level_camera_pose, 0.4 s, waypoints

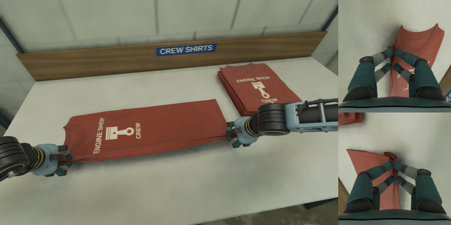R 239 518 341, -7 91 40, 14 41 -90, 0, tips 18 -11 128, 19 6 126, -19 10 130, -19 -7 131. L -352 518 242, -6 91 40, -14 -41 90, 1, tips 18 8 130, 19 -10 131, -19 -14 130, -19 4 130. Base. Head -9 49. Camera 576, 0 75 66, 100 0 0
R560629335493591540514541410000t500500500i500500500m500500500r500500500 L412629310494591540486459590001t500500500i500500500m500500500r500500500 B500500500 E500500

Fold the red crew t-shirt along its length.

R560630334494592540514540409000t500521489i500473480m500461471r500540468 L412630310494591540486460590000t500473481i500542467m500539472r500463468
